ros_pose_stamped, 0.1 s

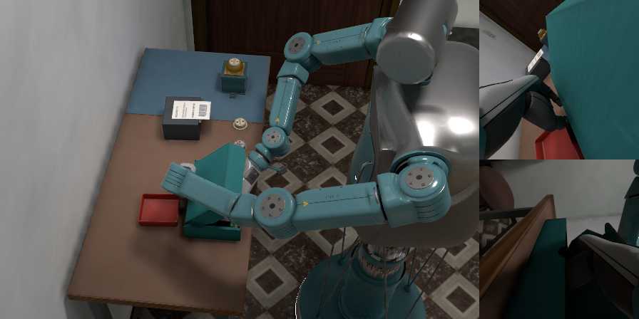R 489 25 883, 71 9 -70, 12 96 25, 14, tips 15 27 124, 15 67 126, 6 44 74. L 588 20 899, 11 0 -99, -5 100 0, 14, tips 15 -27 124, 15 -68 125, 6 -44 74. Base. Camera 349 962 2213, 6 -63 -77, -100 -9 0
right_pose: {position: {x: 0.4888, y: 0.0255, z: 0.8834}, orientation: {x: 0.102, y: 0.916, z: 0.094, w: 0.377}}
right_gripper: {position: 0.0138}
right_thumb: {thumb_x: 0.0151, thumb_y: 0.0268, thumb_z: 0.1244}
right_index: {index_x: 0.0147, index_y: 0.0671, index_z: 0.1257}
right_middle: {middle_x: 0.0064, middle_y: 0.0441, middle_z: 0.0737}
left_pose: {position: {x: 0.5877, y: 0.0201, z: 0.8989}, orientation: {x: -0.026, y: 0.998, z: 0.000, w: 0.053}}
left_gripper: {position: 0.0142}
left_thumb: {thumb_x: 0.0146, thumb_y: -0.0268, thumb_z: 0.1245}
left_index: {index_x: 0.0154, index_y: -0.0680, index_z: 0.1255}
left_middle: {middle_x: 0.0058, middle_y: -0.0439, middle_z: 0.0741}
base: {forward: 0.0000, left: 0.0000, turn_left: 0.000}

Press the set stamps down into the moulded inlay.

right_pose: {position: {x: 0.4890, y: 0.0235, z: 0.8834}, orientation: {x: 0.102, y: 0.916, z: 0.094, w: 0.377}}
right_gripper: {position: 0.0139}
right_thumb: {thumb_x: 0.0150, thumb_y: 0.0267, thumb_z: 0.1245}
right_index: {index_x: 0.0153, index_y: 0.0674, index_z: 0.1260}
right_middle: {middle_x: 0.0060, middle_y: 0.0443, middle_z: 0.0734}
left_gripper: {position: 0.0143}
left_thumb: {thumb_x: 0.0144, thumb_y: -0.0268, thumb_z: 0.1245}
left_index: {index_x: 0.0153, index_y: -0.0672, index_z: 0.1253}
left_middle: {middle_x: 0.0057, middle_y: -0.0440, middle_z: 0.0744}
base: {forward: 0.0001, left: 0.0001, turn_left: 0.000}
